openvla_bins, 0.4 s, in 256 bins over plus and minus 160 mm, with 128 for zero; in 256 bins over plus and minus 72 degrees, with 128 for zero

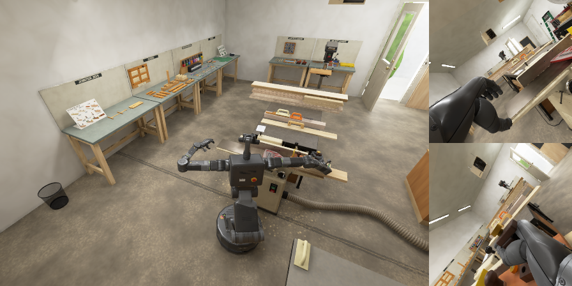R 1012 103 2008, -70 -51 50, 71 -48 52, 0, tips 15 48 119, 21 51 125, 4 43 121, -13 47 122, -29 56 109. L -33 27 2113, 44 36 82, -54 84 -8, 57, tips 15 -11 125, 21 -83 125, 4 -83 126, -12 -84 122, -27 -85 109. Base. Camera 2289, -1 -80 -59

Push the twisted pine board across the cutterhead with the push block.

129 128 127 128 127 129 0 128 128 128 128 128 128 128 128 128 128 128 128 128 128 128 128 128 128 128 128 128 153 128 128 128 128 128 128 128 128 128 128 128 128 128 128 128 128 128 128
